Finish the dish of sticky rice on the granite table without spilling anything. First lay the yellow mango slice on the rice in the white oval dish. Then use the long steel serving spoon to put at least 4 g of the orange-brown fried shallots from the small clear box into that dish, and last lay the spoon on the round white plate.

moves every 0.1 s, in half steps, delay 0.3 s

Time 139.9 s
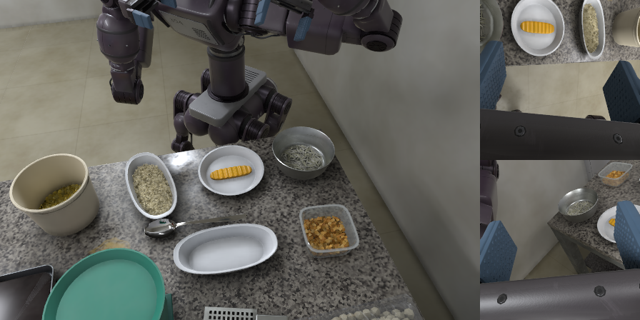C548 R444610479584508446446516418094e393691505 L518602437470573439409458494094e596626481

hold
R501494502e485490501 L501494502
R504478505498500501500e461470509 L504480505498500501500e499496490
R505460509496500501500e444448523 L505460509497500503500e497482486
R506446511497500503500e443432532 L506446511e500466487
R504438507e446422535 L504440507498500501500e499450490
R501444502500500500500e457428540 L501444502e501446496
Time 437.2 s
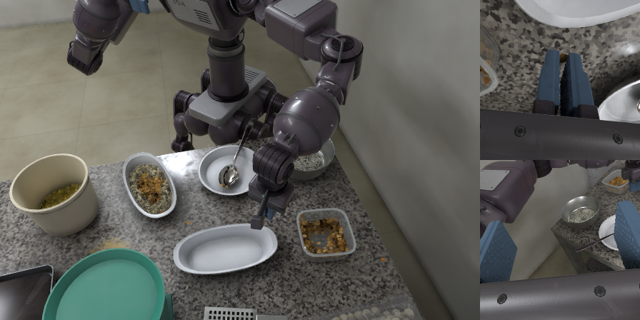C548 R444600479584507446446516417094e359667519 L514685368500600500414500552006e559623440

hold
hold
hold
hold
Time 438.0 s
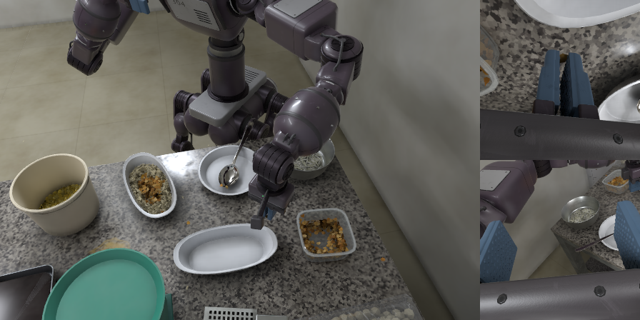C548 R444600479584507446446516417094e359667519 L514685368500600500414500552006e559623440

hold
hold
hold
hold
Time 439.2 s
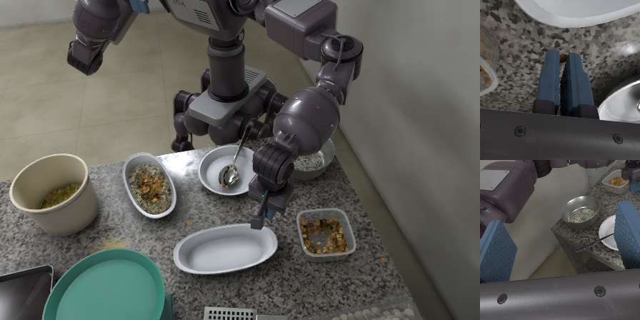C548 R444600479584507446446516417094e359667519 L514685368500600500414500552006e559623440

hold
hold
hold
hold
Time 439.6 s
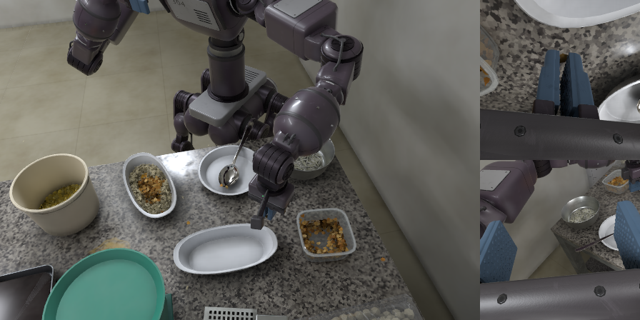C548 R444600479584507446446516417094e359667519 L514685368500600500414500552006e559623440

hold
hold
hold
L506486498496494501500
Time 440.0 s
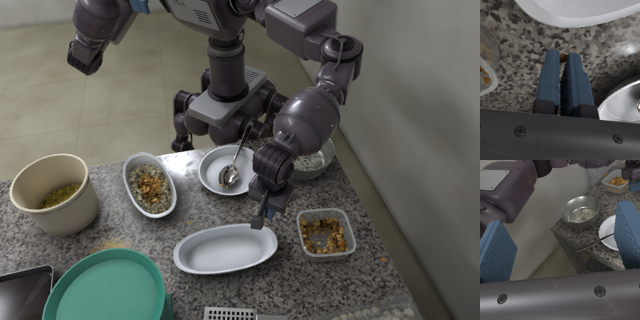C548 R444600479584507446446516417094e359667519 L514685368500600500414500552006e559623440

L515472493492488503500
L539464485487478505500
L560470477481470506500
L580482473475462506500
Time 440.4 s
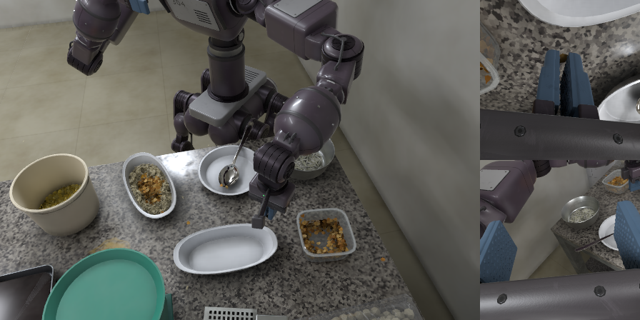C548 R444600479584507446446517417094e359667519 L515683368500600498413501549006e560623440

L585494471475460506500
L587500470475460506500
L585506469475462506500
L572522475477466506500
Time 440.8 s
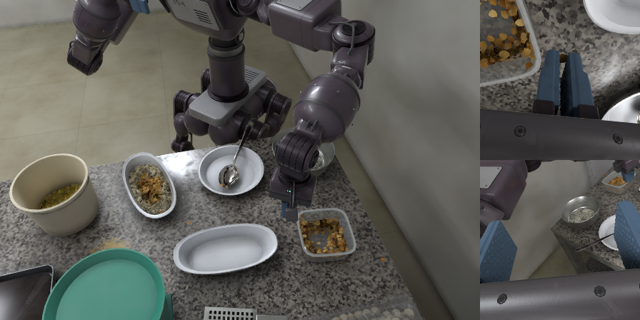C548 R444600479584507446446516417094e359667519 L527678363498599484404503529006e566616445

L556538483482474504500
L535552490488482502500
L517554494494490500500
L506548498496496501500
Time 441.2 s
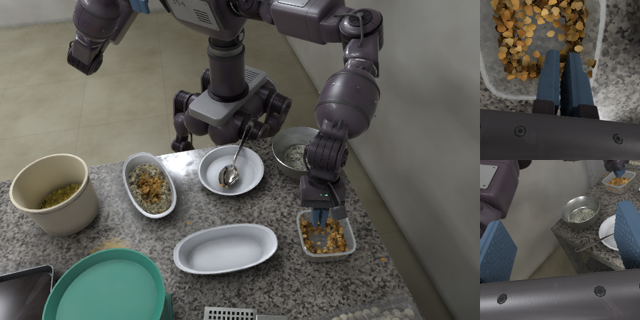C548 R444600479584507446446516417094e359667519 L543681358499595467400501504006e572612450

L502536499498498501500
L502522499
L501508497500498500512
hold
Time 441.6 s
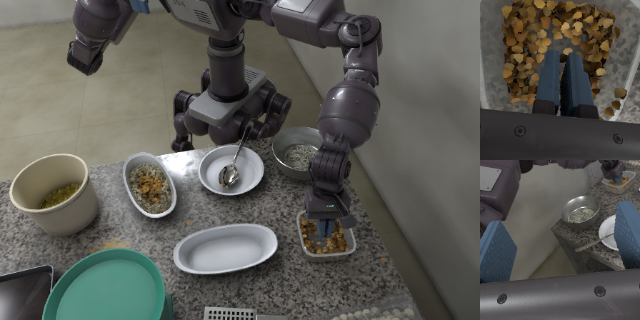C548 R444600479584507446446516417094e359667519 L547691357501593463400500497006e572616450

L500500500500500500500
hold
hold
hold
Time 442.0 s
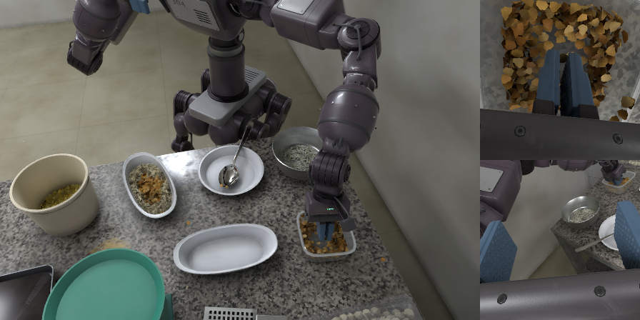C548 R444600479584507446446516417094e359667519 L547693356501593463400500496006e572617449

L501496502
L499480503
L498462505
L488440508
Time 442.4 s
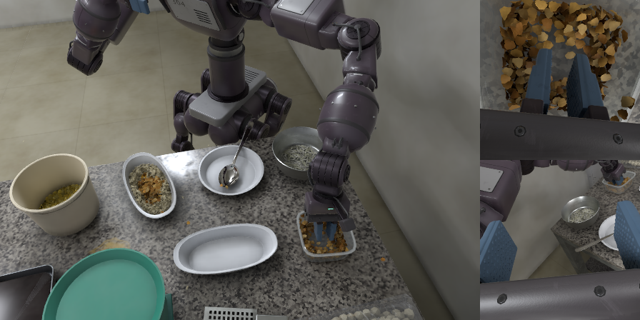C548 R444600479584507446446516417094e359667519 L547693356501593463400500496018e572617449

L475430513502502499500
L439446514508508499500
L408474516512512498500e482506483
L387494515515514499500e468526467
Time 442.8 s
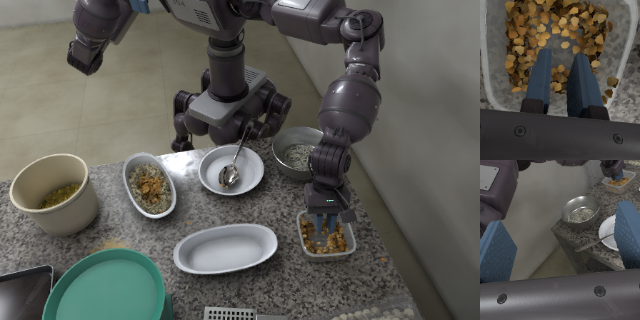C548 R444600479584507446446516417094e359667519 L545684358501593463400500496018e573613450

L383498517515512499500
L383498517516512497500
L383500517516514497500
L381502515515514499500
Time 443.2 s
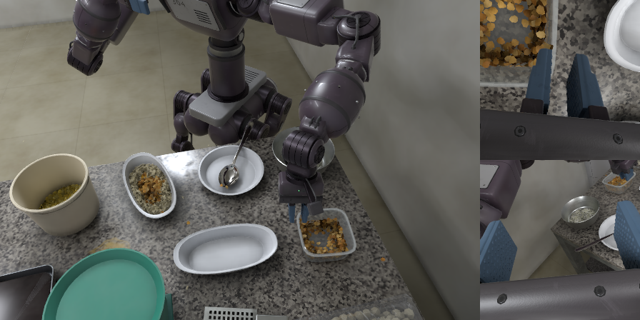C548 R444600479584507446446517417094e359667519 L527679361499596471400501504018e570612448

L383500517515514499500
L384498518514514497500
L383500517514514497500
L385502516514512497500
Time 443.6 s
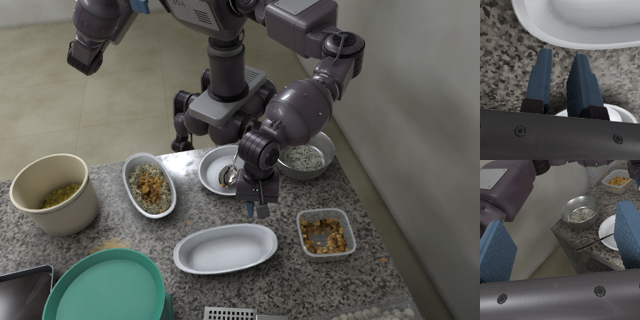C548 R444600479584507446446517417094e359667519 L503679364499598481401501513018e560621440

L389504517515512499500
L401516515512512498500
L416532514510510499500
L440550510508508499500
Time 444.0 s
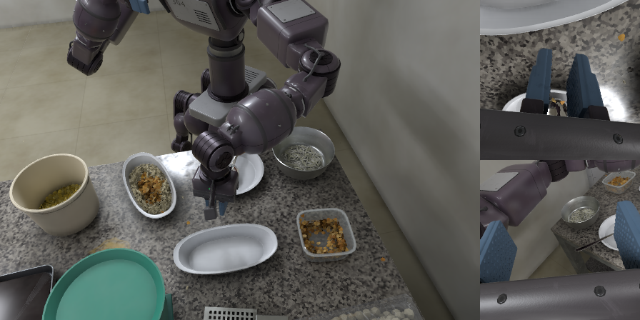C548 R444600479584507446446517417094e359667519 L480679368499600491403501523018e544628432

L462558507506506500500
L478554503
L484542503502502499500
L492524503
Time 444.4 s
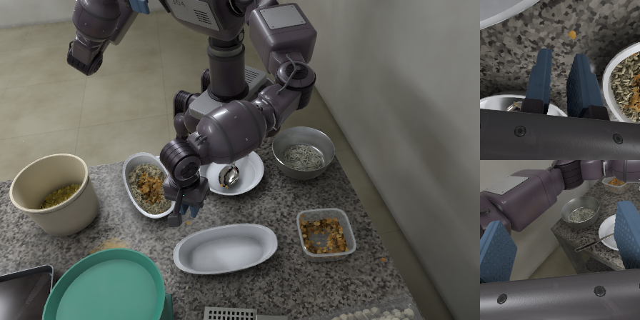C548 R444600479584507446446517417094e359667519 L464686370500600499404500529018e530634428

hold
hold
hold
hold
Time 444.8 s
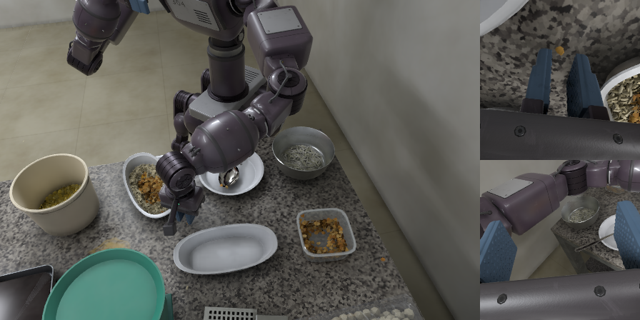C548 R444600479584507446446516417094e359667519 L462693371500600500405500531018e525638428

hold
hold
hold
hold
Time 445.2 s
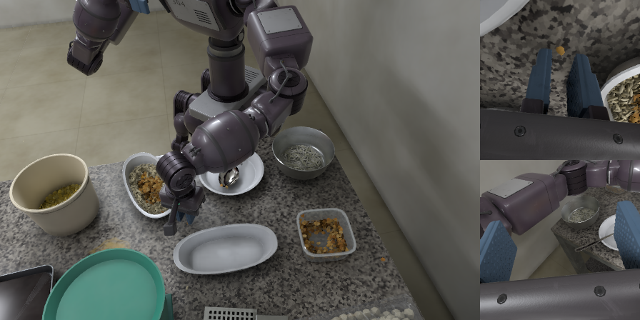C548 R444600479584507446446516417094e359667519 L462693371500600500405500531018e525638428

hold
hold
L501512502
L502522506
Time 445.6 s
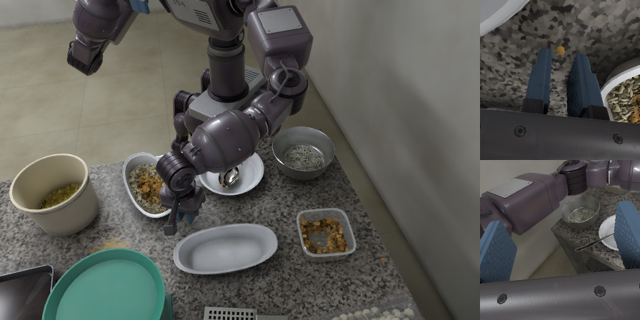C548 R444600479584507446446516417094e359667519 L462693371500600500405500531018e525638428

L503530508
L503526508
L502522506
L501514502
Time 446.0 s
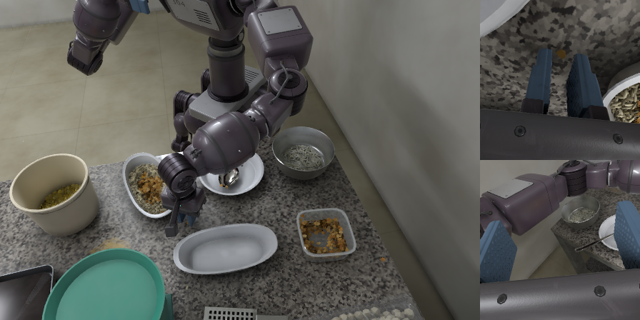C548 R444600479584507446446517417094e359667519 L462696371500600500405500530018e526639428

hold
hold
L500500500
L500500500500500500490
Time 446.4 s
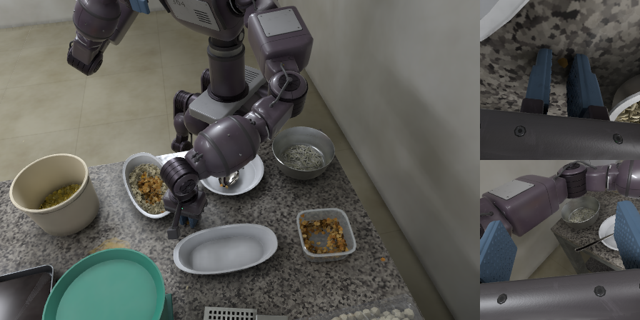C548 R444600479584507446446516417094e359667519 L462700372500600500405500530018e526641429

hold
hold
L500500500
hold
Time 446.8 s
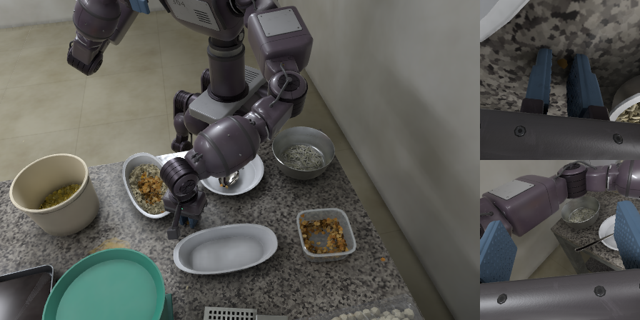C548 R444600479584507446446516417094e359667519 L462700372500600500405500531018e526641429

hold
hold
hold
hold
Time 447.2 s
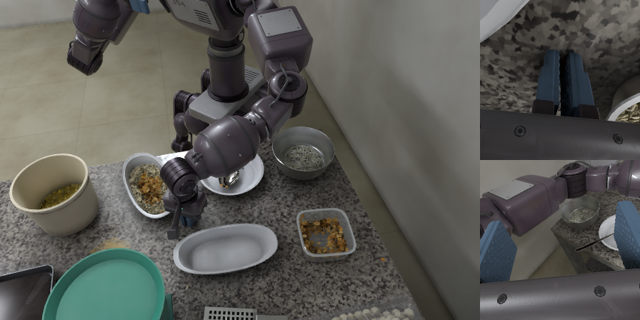C548 R444600479584507446446516417094e359667519 L462700372500600500405500531007e526641429

hold
L500496500
L500490500
L500480500
